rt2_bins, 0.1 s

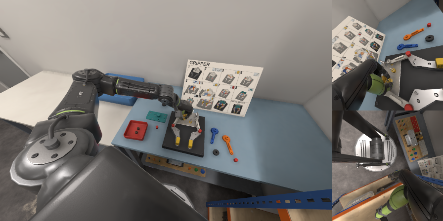R 1 -251 756, -43 -49 -76, 48 59 -65, 96, tips 15 -12 123, 21 106 124, 4 106 125, -13 107 122, -28 104 102. L 461 166 918, 0 0 -100, -79 61 0, 2, tips 15 -35 124, 16 -60 125, 6 -44 63, -10 -42 56, -22 -42 51. Base. Head 33 49. Camera 85 44 1424, 55 36 -76, 55 -84 0

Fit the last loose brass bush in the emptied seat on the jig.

0 128 128 128 128 128 128 0 128 128 128 128 128 128 128 128 128 128 128 128 128 128 128 128 128 125 128 128 128 255 128 128 128 128 128 128 128 128 128 128 128 128 128 128 128 128 128 128 128 128
